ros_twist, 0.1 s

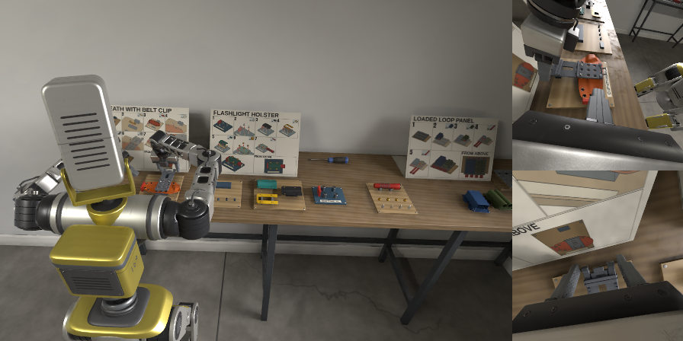R 584 5 33, 31 -1 -95, -1 -100 0, 68. L 471 116 87, -15 -82 -56, -98 18 0, 0. Base. Camera -571 -392 916, 80 0 -60, 3 -100 4

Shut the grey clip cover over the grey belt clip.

right_twist: {linear: {x: -0.007, y: 0.002, z: -0.003}, angular: {x: 0.00, y: 0.00, z: 0.00}}
right_gripper: {position: 0.065}
left_twist: {linear: {x: 0.000, y: 0.000, z: 0.000}, angular: {x: 0.00, y: 0.00, z: 0.00}}
left_gripper: {position: 0.000}
cmd_vel: {linear: {x: 0.000, y: 0.000}, angular: {z: 0.00}}
